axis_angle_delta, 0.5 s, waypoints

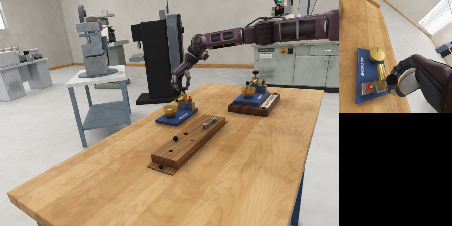R 609 -435 115, 0 -1 -100, 93 36 0, 24, tips 12 21 104, 20 58 105, 5 57 105, -8 34 55, -18 33 50. Camera 504 569 379, 16 -92 -35, -99 -13 -10

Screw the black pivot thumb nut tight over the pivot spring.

position: 0.0 0.2 0.0; rotation: 0.00 0.00 -1.00 48.8; gripper: 0.7; thumb: 0.2 1.6 -0.4; index: -0.1 -0.8 -0.2; middle: 0.0 -0.8 -0.2; ring: 0.0 0.0 -0.3; little: 0.1 0.0 -0.2
